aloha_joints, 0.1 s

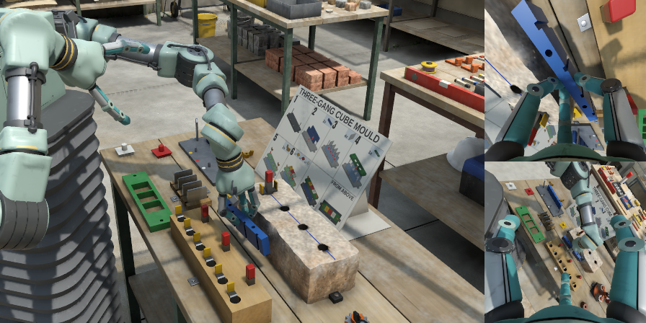R joints 69 35 -19 137 -114 110 -107, 359 -71 466, 19 79 -58, 97 -23 2, 142, tips 0 -82 147, 71 41 147, -71 41 147. L joints 80 13 -97 77 -141 97 -97, 586 62 98, 19 13 -97, -69 -68 -22, 9, tips 0 23 147, 5 -5 146, -5 -5 146. Torso joints 455. Base. Camera 833 -959 831, -21 85 -49, 97 24 0
[1.388, 0.225, -1.694, 1.345, -2.456, 1.692, -1.695, 0.06, 0.000, 0.023, 0.147, 0.005, -0.005, 0.146, -0.005, -0.005, 0.146, 1.210, 0.612, -0.338, 2.385, -1.981, 1.917, -1.864, 1.00, 0.000, -0.082, 0.147, 0.071, 0.041, 0.147, -0.071, 0.041, 0.147, 0.455, 0.000, 0.000, 0.000]

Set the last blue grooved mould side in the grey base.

[1.387, 0.444, -1.571, 1.738, -2.541, 1.802, -1.330, 0.16, 0.000, -0.005, 0.131, -0.023, 0.013, 0.120, 0.022, 0.013, 0.120, 1.211, 0.611, -0.339, 2.387, -1.983, 1.917, -1.861, 1.00, 0.000, -0.082, 0.147, 0.071, 0.041, 0.147, -0.071, 0.041, 0.147, 0.455, 0.000, 0.000, 0.000]
